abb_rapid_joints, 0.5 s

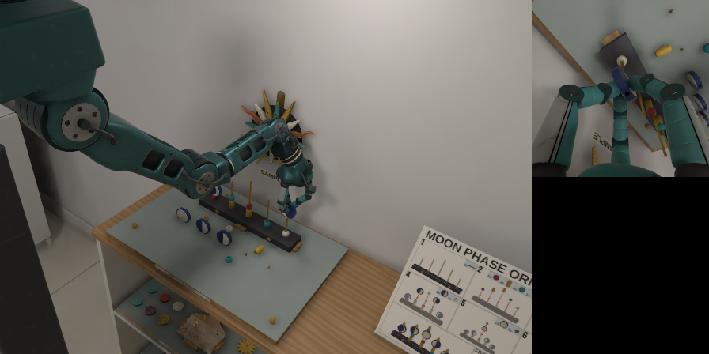R joints 12 40 59 -32 -76 -125, 608 -172 158, 0 0 -100, -41 91 0, 7, tips 0 -8 148, 17 10 153, -7 4 148. Torso joints 803. Base. Camera -302 -552 952, 72 37 -58, 50 -86 8
MoveAbsJ [12.1,40.2,59.4,-32.3,-75.8,-125.1], vmax, fine, tool0;
g_MoveTo 6.9;
Set_thumb [0.0,-8.0,148.4];
Set_index [16.9,9.7,153.1];
Set_middle [-6.7,3.9,148.4];
Set_torso [803.2];
Set_base [0.0,0.0,0.0];

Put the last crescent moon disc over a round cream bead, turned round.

MoveAbsJ [12.0,40.3,57.5,-32.7,-74.3,-123.7], vmax, fine, tool0;
g_MoveTo 0.0;
Set_thumb [0.0,-4.9,146.7];
Set_index [-0.6,-0.5,143.8];
Set_middle [-0.8,0.5,144.9];
